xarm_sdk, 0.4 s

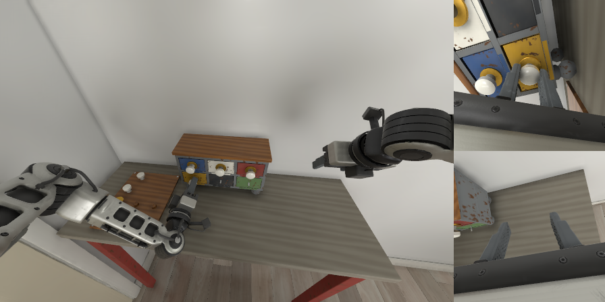R 472 -216 236, 56 2 -83, 5 -100 0, 62. L 477 199 78, 100 4 0, -2 49 -87, 28. Base. Camera 125 14 527, 78 12 -62, 16 -99 0
right.set_servo_cartesian([471.6, -215.9, 235.8, 179.8, -34.4, 2.7])
right.set_gripper_position(483)
left.set_servo_cartesian([476.7, 199.2, 78.3, -90.1, 29.7, -87.6])
left.set_gripper_position(219)
base.move(0.0, 0.0, 0.0)

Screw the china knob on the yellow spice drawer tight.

left.set_servo_cartesian([476.7, 199.2, 78.3, -89.9, 27.8, -87.5])
left.set_gripper_position(335)
